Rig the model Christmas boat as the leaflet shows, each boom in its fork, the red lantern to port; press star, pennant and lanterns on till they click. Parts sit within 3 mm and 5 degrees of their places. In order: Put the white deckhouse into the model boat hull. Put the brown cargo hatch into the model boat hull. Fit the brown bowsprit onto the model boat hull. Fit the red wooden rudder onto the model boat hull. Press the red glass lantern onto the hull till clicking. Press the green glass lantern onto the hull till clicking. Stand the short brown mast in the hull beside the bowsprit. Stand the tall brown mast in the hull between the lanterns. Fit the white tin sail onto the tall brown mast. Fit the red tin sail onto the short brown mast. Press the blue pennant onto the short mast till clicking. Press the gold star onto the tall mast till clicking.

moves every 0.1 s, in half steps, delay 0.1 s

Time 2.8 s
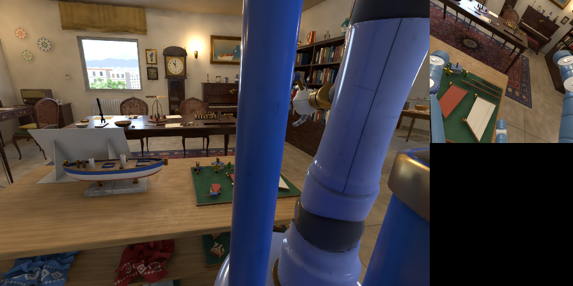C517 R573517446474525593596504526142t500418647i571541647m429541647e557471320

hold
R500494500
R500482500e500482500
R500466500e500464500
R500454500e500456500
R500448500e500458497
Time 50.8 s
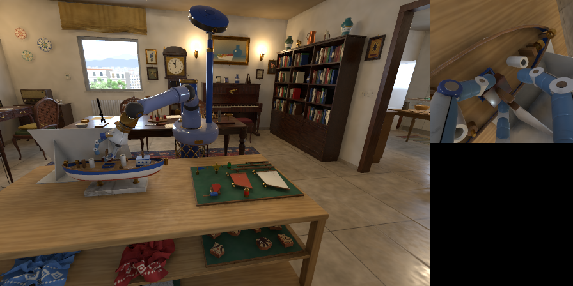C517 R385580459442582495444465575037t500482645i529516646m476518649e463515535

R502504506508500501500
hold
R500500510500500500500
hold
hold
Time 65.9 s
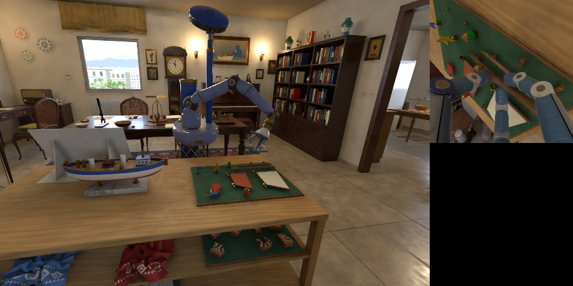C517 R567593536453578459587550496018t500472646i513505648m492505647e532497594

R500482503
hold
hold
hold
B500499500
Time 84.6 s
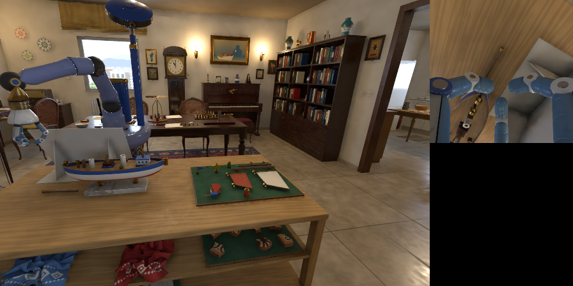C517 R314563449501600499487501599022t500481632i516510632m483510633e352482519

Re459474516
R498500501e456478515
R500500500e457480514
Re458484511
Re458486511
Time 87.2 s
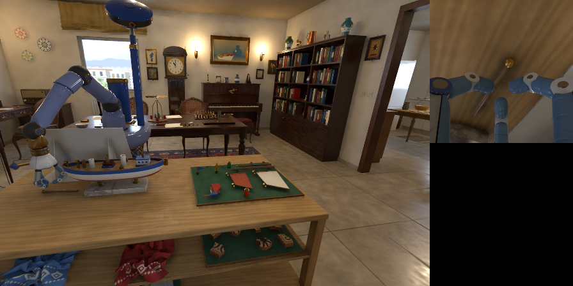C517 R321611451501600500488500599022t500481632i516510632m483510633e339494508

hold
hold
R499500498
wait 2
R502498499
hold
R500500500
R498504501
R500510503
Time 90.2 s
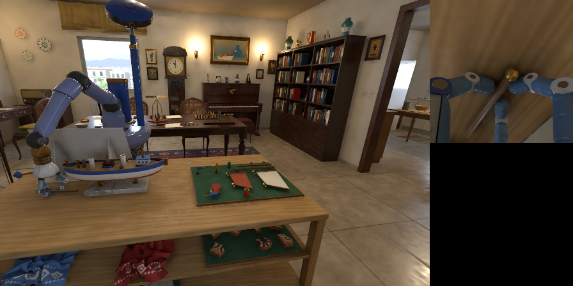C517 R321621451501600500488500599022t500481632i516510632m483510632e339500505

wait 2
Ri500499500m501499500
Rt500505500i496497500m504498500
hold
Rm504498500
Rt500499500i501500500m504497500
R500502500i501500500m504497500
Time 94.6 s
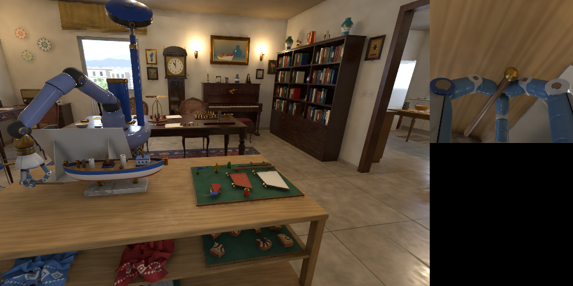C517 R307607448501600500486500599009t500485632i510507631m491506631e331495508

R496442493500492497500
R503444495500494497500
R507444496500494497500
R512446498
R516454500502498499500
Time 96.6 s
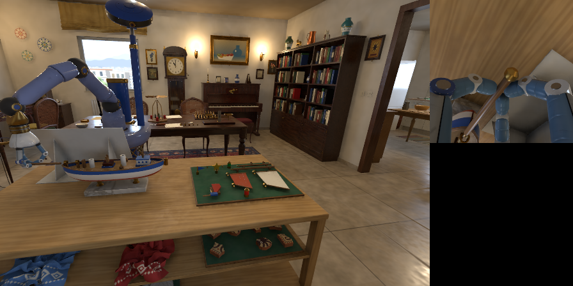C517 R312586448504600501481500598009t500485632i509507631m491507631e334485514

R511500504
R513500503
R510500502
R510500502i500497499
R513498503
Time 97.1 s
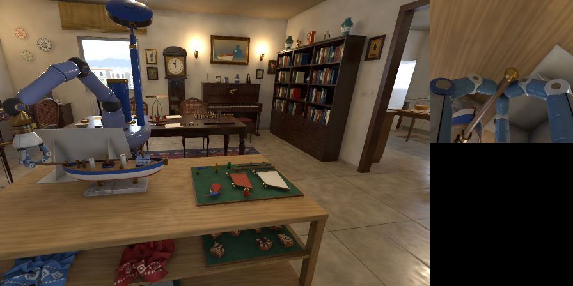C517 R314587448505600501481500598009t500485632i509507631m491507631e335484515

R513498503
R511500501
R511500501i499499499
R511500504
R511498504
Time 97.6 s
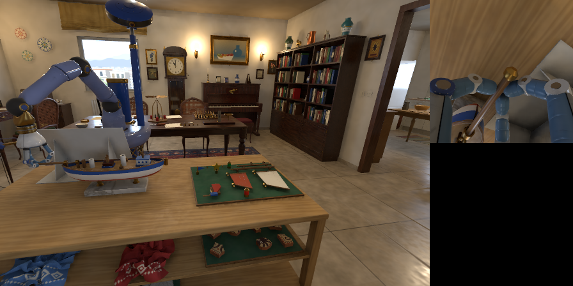C517 R318587449505600501481500598009t500485632i510507631m491507631e337483515

R511500501
R511500501
R513500503
R511498504
R510500502
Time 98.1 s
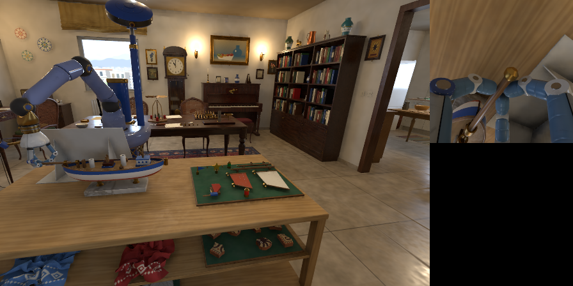C517 R321586450505600501481500598009t500485632i510507631m491507631e339482516

R511500501
R511500501
R510498502
hold
hold
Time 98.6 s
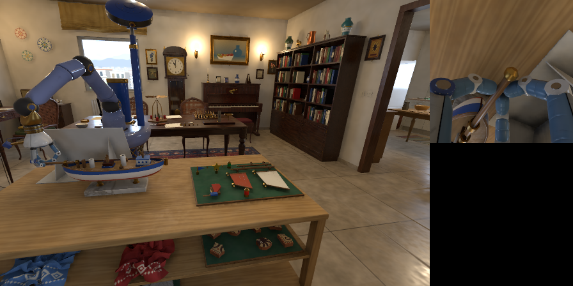C517 R323586450505600501481500598009t500485632i510507631m491507631e340482517

R500500500
hold
R503500500
R506500501
R510500502502500499500
R511500501500500497500
R511500501
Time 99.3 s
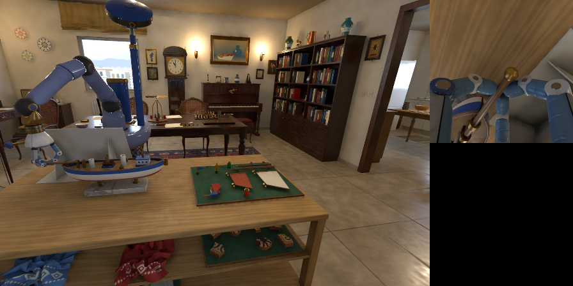C517 R325587451506600501481500598009t500485632i510507631m491507631e340482517

R510498502
R511498504
R513500503
R513500503e498498501
R513500503
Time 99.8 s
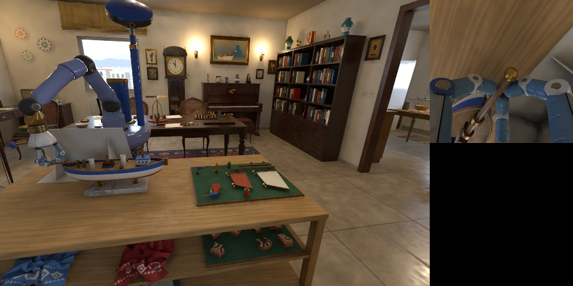C517 R328587451506600501481500598009t500485632i510507631m491507631e341481518

R510500502
R510500502
R511500501
R511498501
R511498501
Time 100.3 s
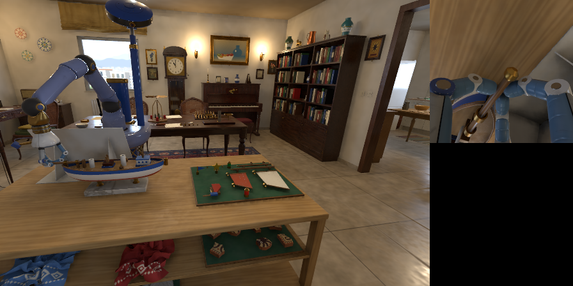C517 R331587452507600501481500598009t500485632i510507631m491507631e342481518

R507500502
R504500502
hold
R500500500
hold
hold
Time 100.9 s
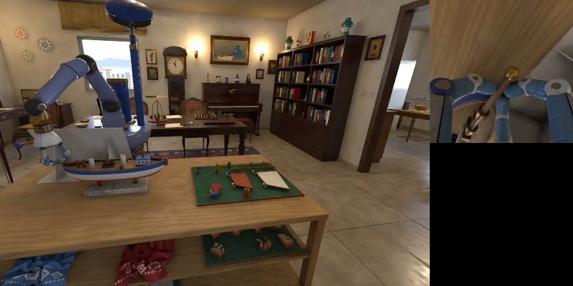C517 R332587452507600501481500598008t500485632i509507630m493506630e343480518

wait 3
Rt500502499
Rt500501500i500499500m500499500
Rt500499500i501500500m499500500
Rt500498500i501501500m498501500
Rt500498500i502501500
Rt500498499i503502500m497501500
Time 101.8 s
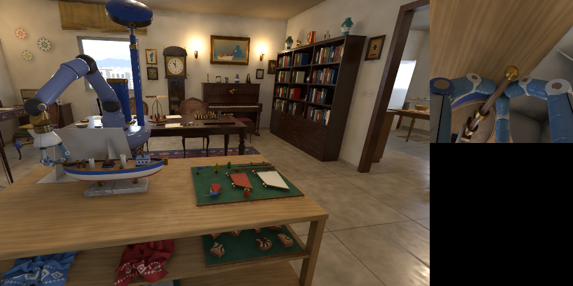C517 R332587452507600501481500598012t500482633i510508630m491507630e343480518

hold
Rm498501500
Ri502500501m496502501
Rt500500501i502500502m496501502
Ri503500502m496501502
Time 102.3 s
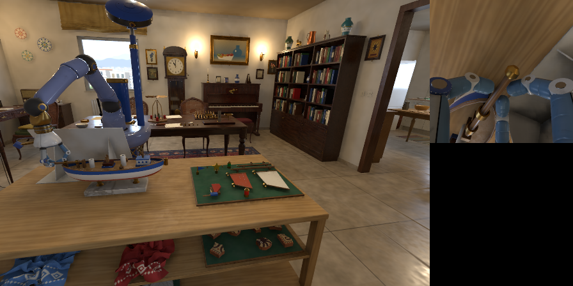C517 R332587452507600501481500598018t500481632i514509631m487509631e343480518

hold
hold
R500482500m499500500
R503462500
R507442502
R510432502
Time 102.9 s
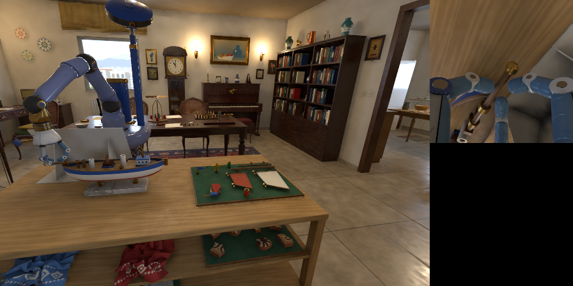C517 R333581452507600501481501598020t500481633i516509632m485509632e343477521

R513434503
R513444503
R508468501
R503488500
hold
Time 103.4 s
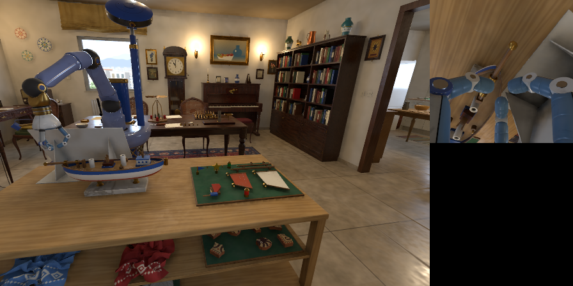C517 R335568453507600501481501598020t500481633i516509632m484509632e344473526

hold
hold
Rt500493506i507504506m493504506
Rt500478513i524514515m476513515
Rt500452515i540523516m460523516
Rt500451509i546527508m454526508
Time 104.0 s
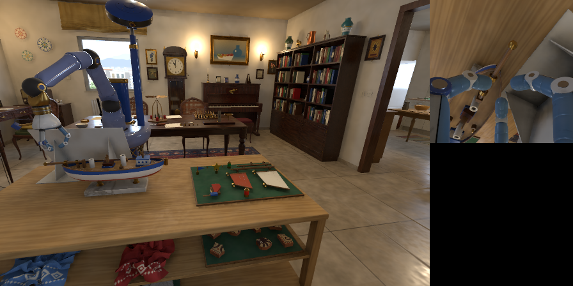C517 R335568452507600501481500598051t500467643i530517644m471517644e344473526

Rt500462500i531518500m469518500
Rt500480497i518511497m482511497
Ri507504498
Rm496502499
hold
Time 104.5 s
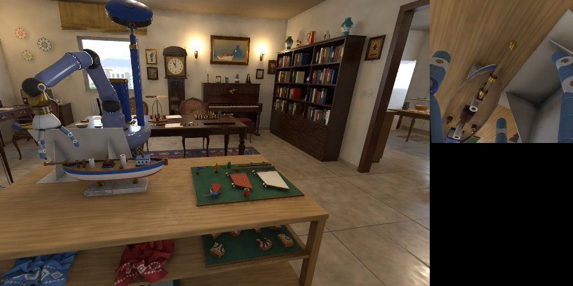C517 R335568452507600501481500598142t500418647i571541647m429541647e344473526

R509498498500494500500t500510500i497498500m504498500
R531492490499478496500t500513500i492495500m509495500
R557486482498462491500t500511499i491495499m509495499
R579480474495446488500t500506499i492496499m507496499
R593476468494436487500t500502502i494497502m506496502
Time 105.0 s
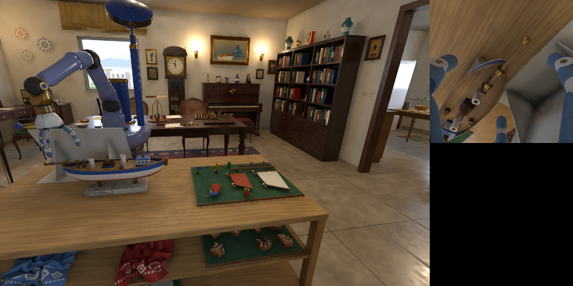C517 R342566451509600502466502594127t500430647i563536648m437536647e345474525

R598474469493432485500t500494500i500500499m500499500
R600476467489432483500t500499500i500500499m501500500
R600476467488432482500t500502499i502501499m498501499
R600474467485432481500t500516501i483490502m518490501
R600476467484434480500t500501500i499500500m499500500
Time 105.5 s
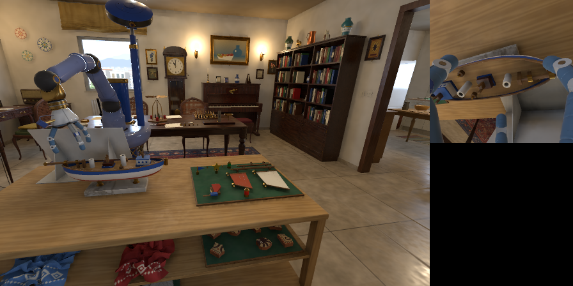C517 R368559442521598503419516556121t500430647i559534647m441534647e347480519

R596476468484438480500t500498499i502501499m498501499
R585480472483444483500
R571484476485454484500
R553486483486466486500
R534490488490478490500
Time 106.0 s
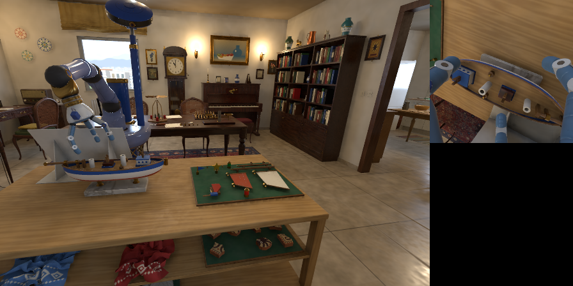C517 R394553434535594505406535498118t500432646i558534647m442533647e352493510

R516496495495490494500
hold
R500500500500500500500
hold
hold
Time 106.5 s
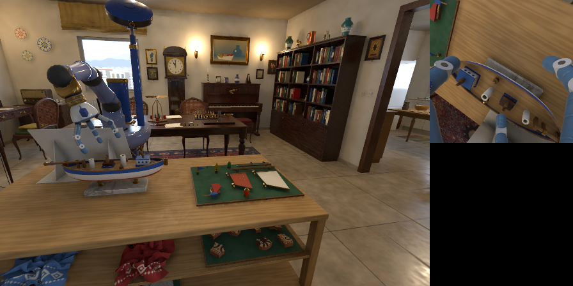C517 R398552433537593504408538490119t500432646i559534647m442534647e353495509

B500501500
B500504500
B500510500
B500516500
B500522500
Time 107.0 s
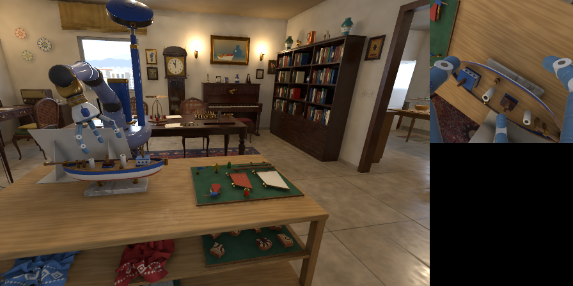C517 R399552434537593504408538490119t500432646i559534647m442534647e355495510

B501527500
B501532499
B500537499
B500542500
B501546500
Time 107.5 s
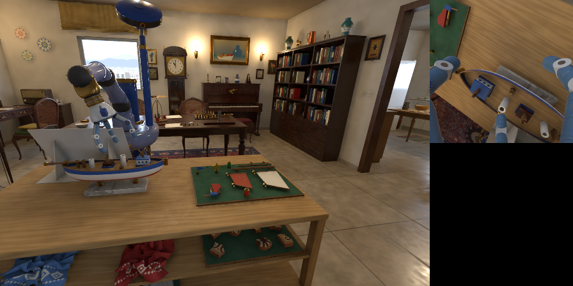C517 R417552437537593504408538491119t500432646i559534647m442534647e374495513

B501549500
B501552500
B500554499
B500556499
B501556500
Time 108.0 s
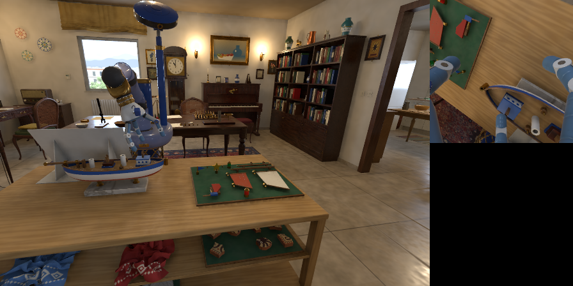C517 R444552442537593504408537491119t500432646i559534647m442534647e402495519

B501556500
B501556500
R498498501 B501556500
B501554500
B500551499
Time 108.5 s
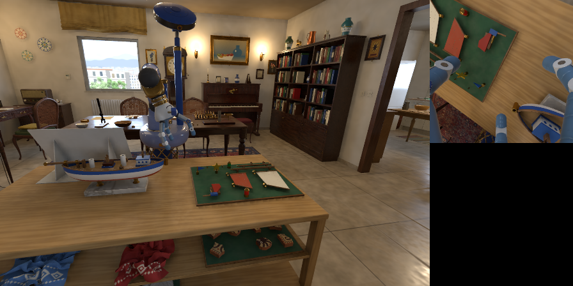C517 R471552447537593504408537491119t500432646i559534647m442534647e426495523

B500548499
B501544500
B501540500
B500536500
B500531500
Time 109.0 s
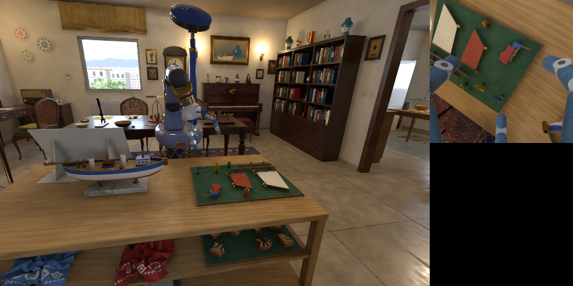C517 R495552451537593504408537491119t500432646i559534647m442534647e451494527

B500526500
B500520500
B500514500
B500508500
hold
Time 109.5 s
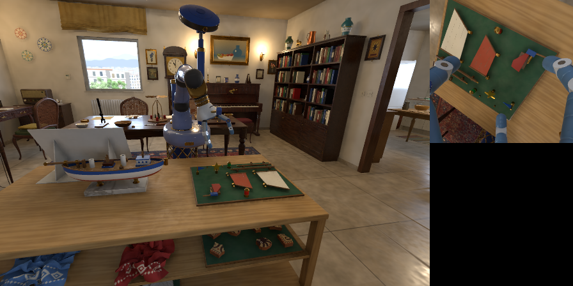C517 R508552454537593504408537491119t500432646i559534647m442534647e464494530

hold
hold
hold
R500522500
R499546498
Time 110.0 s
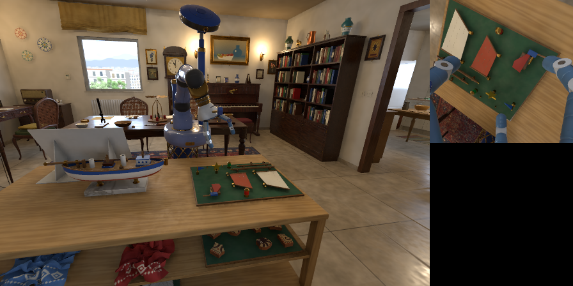C517 R509553454537593504408537491119t500432646i559534647m442534647e464495530

R499570498503500500500
R497586500
R497596500
R499596498
R500596500497502500500
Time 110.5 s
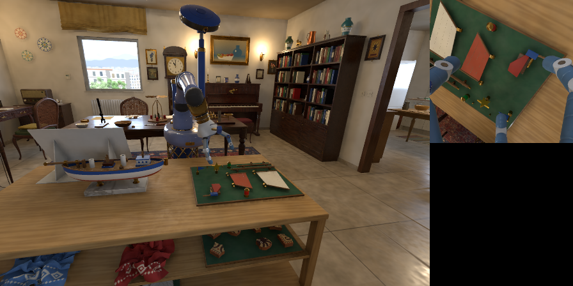C517 R508572454537593505408538491119t500432646i559534647m442534647e464499528

R500594500
R503582500497500500500
R506568501
R508552501
R508536501
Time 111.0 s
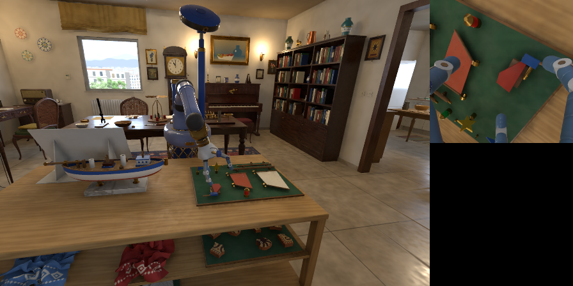C517 R509597453537593504408538491119t500432646i559534647m442534647e465509523

R504520502
hold
R500498500
hold
hold
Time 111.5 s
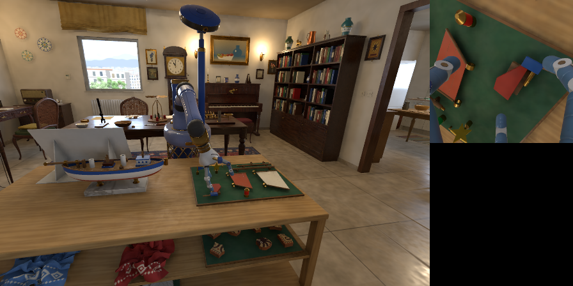C517 R510600454537593504408538491119t500432646i559534647m442534647e465510523

hold
R506514501
R510530500499500498500
R513536500
R513534503
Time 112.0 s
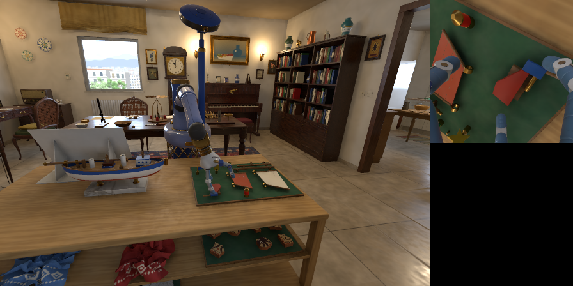C517 R511605453538592503408538491119t500432646i559534647m442534647e466512522

R513528503
R508520501
R503510500
hold
hold
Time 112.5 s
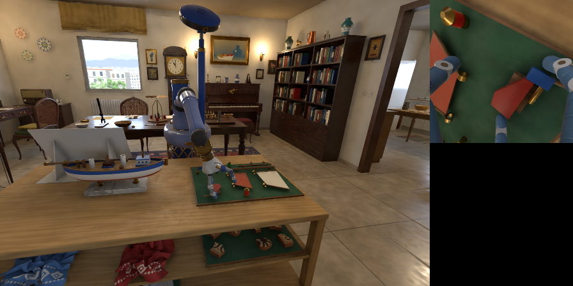C517 R514610454538592503408538491119t500432646i559534647m442534647e467517521

Rt500499500i491495500m508495500
R500500500i490494500m510495500
Rt500499500
Ri495497500m506497500
Ri491497500m509496500
Ri488496500m512495499
